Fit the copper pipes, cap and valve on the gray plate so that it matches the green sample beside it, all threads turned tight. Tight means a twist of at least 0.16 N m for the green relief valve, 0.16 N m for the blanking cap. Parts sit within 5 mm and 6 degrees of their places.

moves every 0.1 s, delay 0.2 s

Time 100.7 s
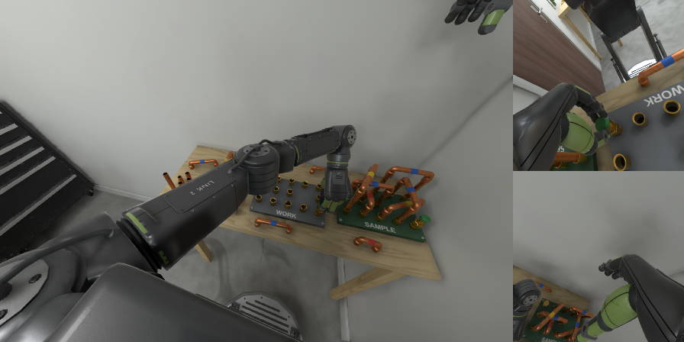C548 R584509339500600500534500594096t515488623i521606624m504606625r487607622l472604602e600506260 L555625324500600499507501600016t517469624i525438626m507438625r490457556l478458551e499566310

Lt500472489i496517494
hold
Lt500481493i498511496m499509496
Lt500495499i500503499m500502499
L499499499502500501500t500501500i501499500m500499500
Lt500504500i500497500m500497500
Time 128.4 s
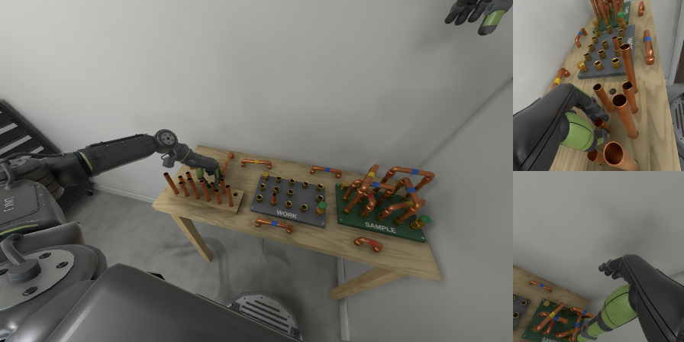C548 R584509340500600500534500594096t515488623i521606624m504606625r487607622l472604602e601507260 L457631349511596475404503471009t515468625i525445626m506442626r490460566l479461559e387565297

Lt502482494i498508497m499508497
Lt502484495r500500497l501500497
Li498509497r500500497l501499498
Lr500500497l501499498
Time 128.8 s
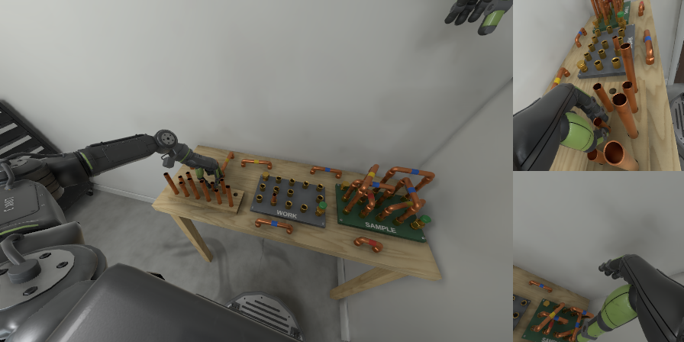C548 R584509340500600500534500594096t515488623i521606624m504606625r487607622l472604602e601507260 L457631349511596475404503471007t515465624i524445626m506442625r490460563l479461557e387565297

Lr500500497l500500498
L501497499
L501487499r500499497l500500498
L501474499
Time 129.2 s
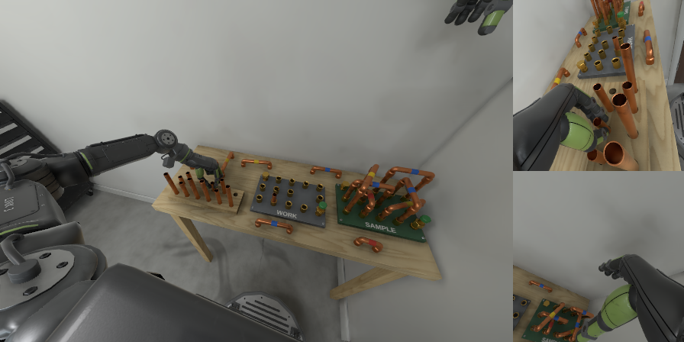C548 R584509340500600500534500594096t515488623i521606624m504606625r487607622l472604602e601507260 L457631349511596475404503471006t515465624i524445626m505442625r491460560l479460554e387565297

L502460498
L505451497r499499499l500499499
L512449496
L518451494
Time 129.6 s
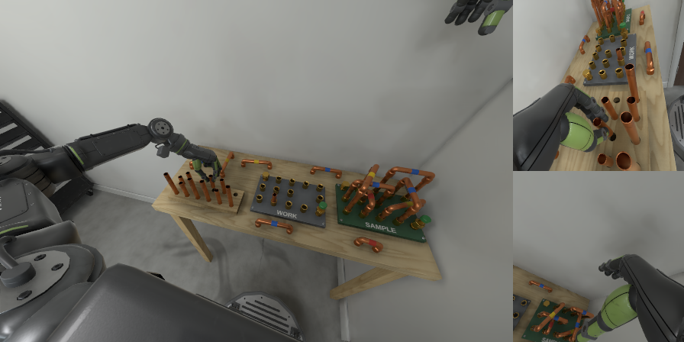C548 R584509339500600500534500594096t515488623i521606624m504606625r487607622l472604602e601507260 L458618348511596476404503471006t515465624i524445626m505442625r491459557l479460552e386563296

L527458492t501485495r500499499l500499499e507490511
L536465490501501500500e511492515
L544475489
L548486487501500500500
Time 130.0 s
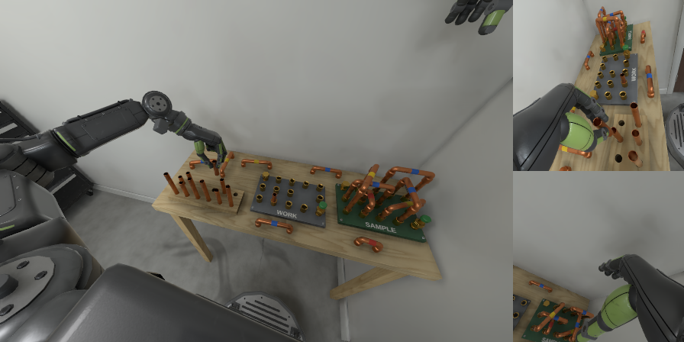C548 R585509340500600500534500594096t515488623i521606624m504606625r487607622l472604602e601506260 L467599346510596476404503472006t515465624i524445626m505442625r490458556l478458551e387558298

L549497486501500500500
L550503486501500500500
L549509487501500500500
L548514487502500500500
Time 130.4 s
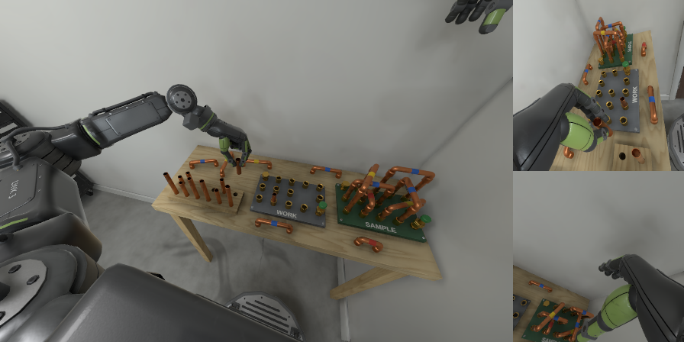C548 R584509340500600500534500594096t515488623i521606624m504606625r487607622l472604602e600506260 L488594341509597477404503472006t515465624i524445626m505442625r490458556l478458551e395558307

L546518487e531507520
L545521487501500500500e533506519
L543525488
L541528489502500500500
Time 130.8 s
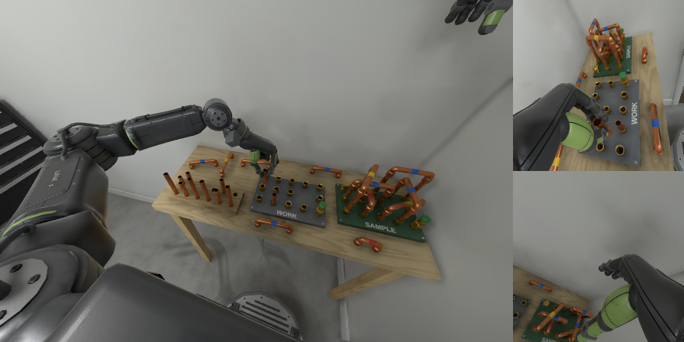C548 R584509339500600500534499594096t515488623i521606624m504606625r487607622l472604602e600507260 L511603336509597479404503473006t515465624i524445626m505442625r490458556l478458551e411562318

L535528490
L528527492
L517523495
L508517497
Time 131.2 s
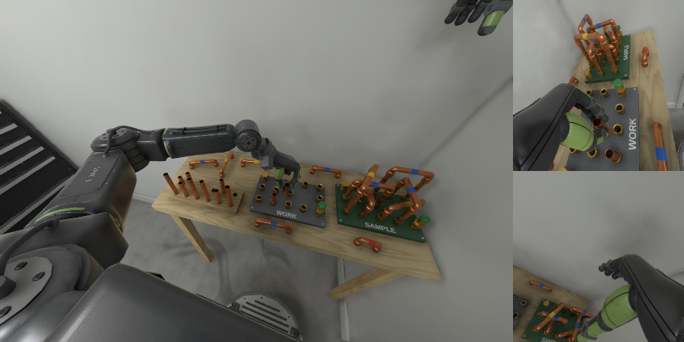C548 R584509339500600500534500594096t515488623i521606624m504606625r487607622l472604602e600507260 L525614332508598480404503473006t515465624i524445626m505442625r490458556l478458551e422566323

L503509498
hold
L499499499
hold
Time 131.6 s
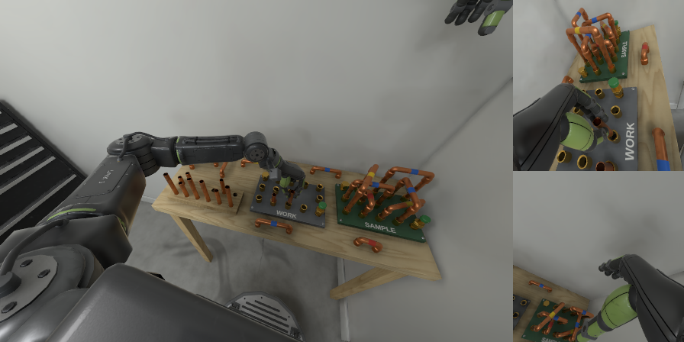C548 R584509339500600500534500594096t515488623i521606624m504606625r487607622l472604602e600507260 L529621331509598480404503473006t515465624i524445626m505442625r490458556l478458551e427571323

hold
hold
L499499499
L498499499
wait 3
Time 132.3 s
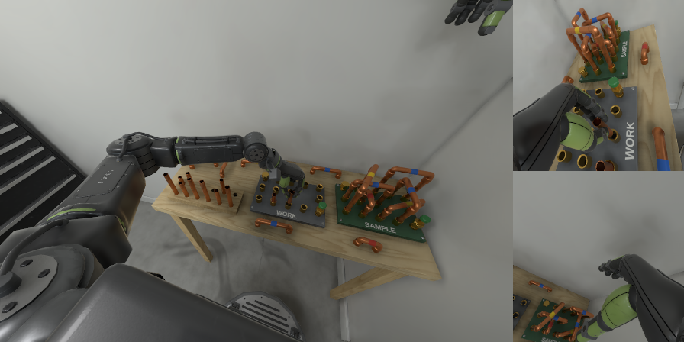C548 R584509339500600500534500594096t515488623i521606624m504606625r487607622l472604602e600507260 L529621331509598480404503473006t515465624i524445626m505442625r490458556l478458551e426571323

L499500499
L499501497500500499500
L499503497500500498500
L499504498
L499504499
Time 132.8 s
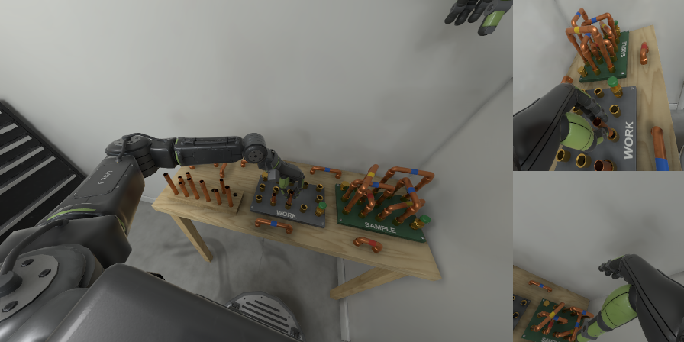C548 R584509339500600500534500594096t515488623i521606624m504606625r487607622l472604602e600507260 L529622331510598480404504473006t515465624i524445626m505442625r490458556l478458551e426571323

L499504499
L500504499
L500505499
L500505499
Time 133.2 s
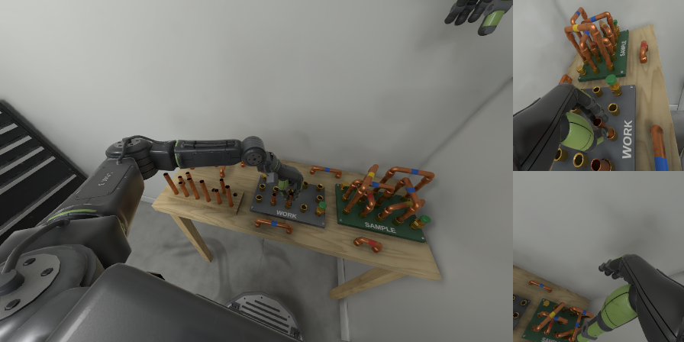C548 R584509339500600500534500594096t515488623i521606624m504606625r487607622l472604602e600507260 L529624331510598480404505473006t515465624i524445626m505442625r490458556l478458551e425572323

L500504499t500485495m500508496r500499500
L500504499
L500504499
L500504499
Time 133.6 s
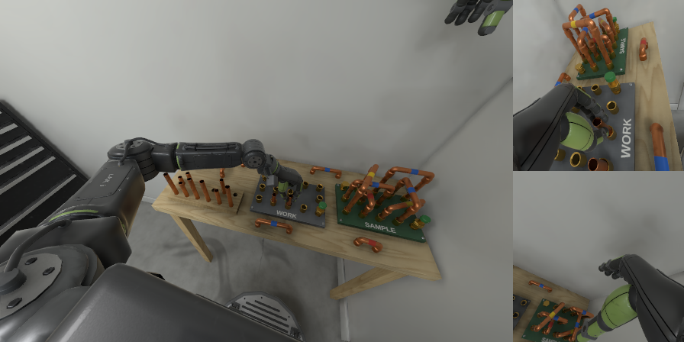C548 R584509339500600500534500594096t515488623i521606624m504606625r487607622l472604602e600507260 L529627331510598480404505473006t515465624i523445626m505442625r490457556l478458551e425574322

L500504499
L500503499
L500501499
hold
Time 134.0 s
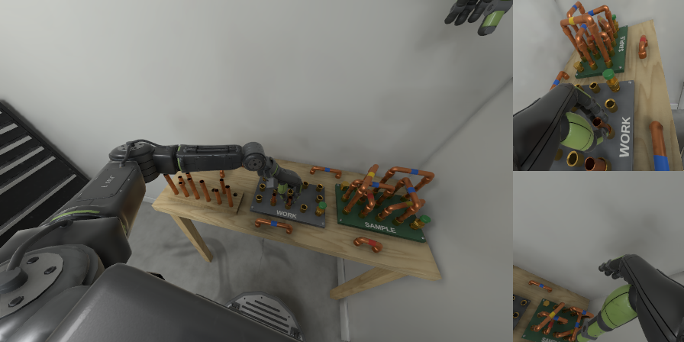C548 R584509339500600500534500594096t515488623i521606624m504606625r487607622l472604602e600507260 L529629331510597480404505473006t515465624i523446626m505442625r490457556l478458551e426575322

L500499499
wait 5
Lt500492497i499504498m500504498
Lt500499500i500501500m500501500
Lt500502500i500498500m500498500
L500497499t500504500i500496500m500496500
L499486499t500509500i500487500m500490500r500501502l500501501
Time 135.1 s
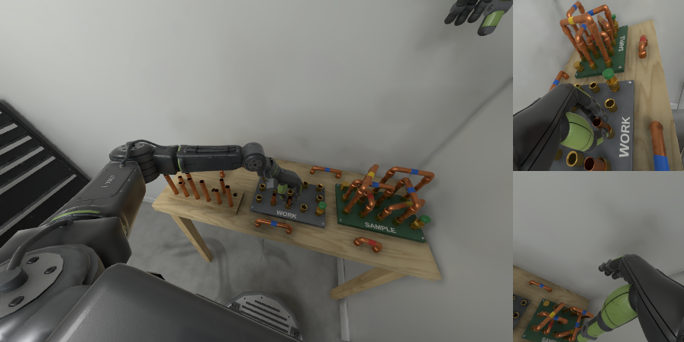C548 R584509339500600500534500594096t515488623i521606624m504606625r487607622l472604602e600507260 L529629331510598480404505473008t515466624i524445626m505442625r490457556l478458551e426575322

L497473499t500510500i500485500m500489500r500503503l500502504
L490466501501503500500t500505500i500490500m501494500r500501503l501503504
L480464503502507501500i500497500r500501506l501501505
L467468506502512501500
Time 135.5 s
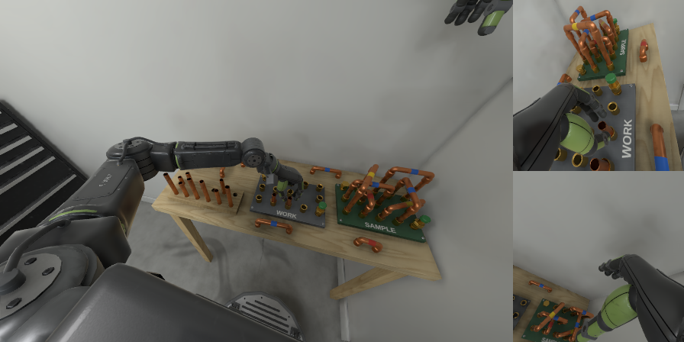C548 R584509339500600500534500594096t515488623i521606624m504606625r487607622l472604602e600507260 L528621331510598481404505473030t515476624i524431626m505431625r490459559l478460553e423571322

L458474509503516501500r500501504l500500503
L452480511503518500500r500500502
L450485512503518500500r500500502l500500502
L450489512503518501500e477492488
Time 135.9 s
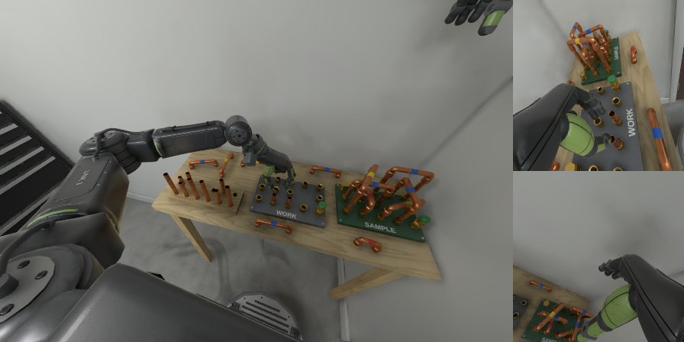C548 R584509339500600500534500594096t515488623i521606624m504606625r487607622l472604602e600507260 L515610334506598483401505489030t515476624i524430626m506431625r490460564l479461557e415566320

L450492511504518501500
L450495511504519500500
L450497511503519500500
L450499512503518500500
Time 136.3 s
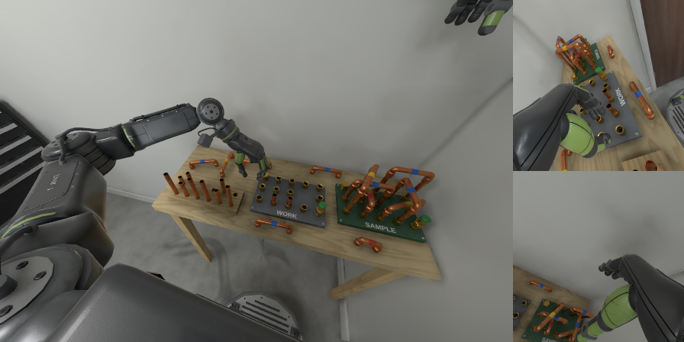C548 R584509339500600500534500594096t515488623i521606624m504606625r487607622l472604602e600507260 L493604339502599487401505517030t515476624i524431626m506431625r490460566l478461559e404563314

L450502512503518499500
L450506511503518499500
L451509511504518499500e494499495
L453515511504517499500e496499497
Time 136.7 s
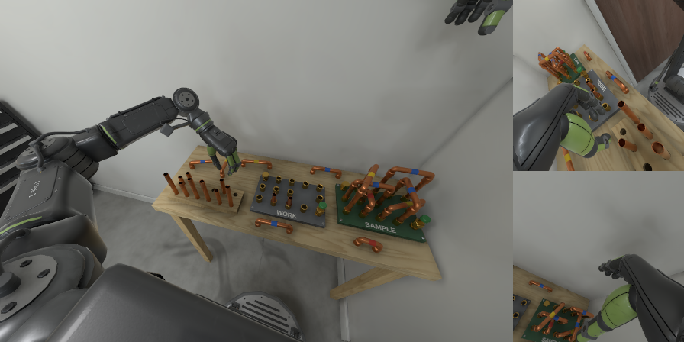C548 R584509339500600500534500594096t515488623i521606624m504606625r487607622l472604602e600507260 L471604345502600492410505543030t515476624i524431626m506431625r490460566l478461559e398563309

L458521509503516499500
L472528506502511500500
L486532503501506500500
L496528500
